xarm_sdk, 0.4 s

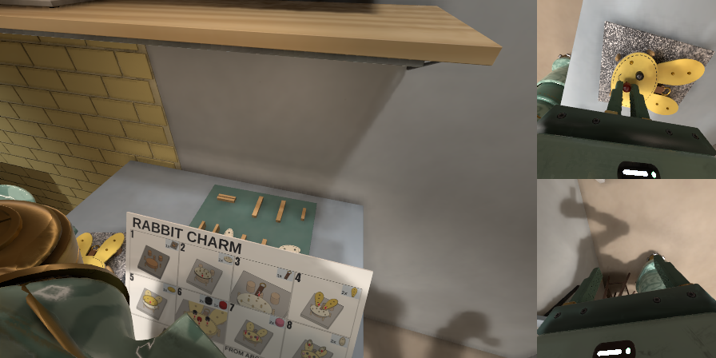R 334 -398 83, 21 1 -98, -83 -52 -18, 91. L 47 567 86, 0 -1 -100, 77 64 0, 14. Base. Head 40 41. Camera 116 54 603, 58 48 -66, 64 -77 0
right.set_servo_cartesian([333.8, -397.5, 82.6, -169.5, -5.8, -59.1])
right.set_gripper_position(700)
left.set_servo_cartesian([47.1, 567.5, 86.0, -179.7, 0.2, 129.5])
left.set_gripper_position(106)
base.move(0.0, 0.0, 0.0)
head.move(40.0, 41.3)

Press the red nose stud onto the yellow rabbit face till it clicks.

right.set_servo_cartesian([333.9, -397.6, 82.8, -169.5, -5.8, -59.1])
left.set_servo_cartesian([46.4, 566.9, 74.9, -179.8, 0.2, 129.5])
left.set_gripper_position(0)
head.move(39.9, 41.3)
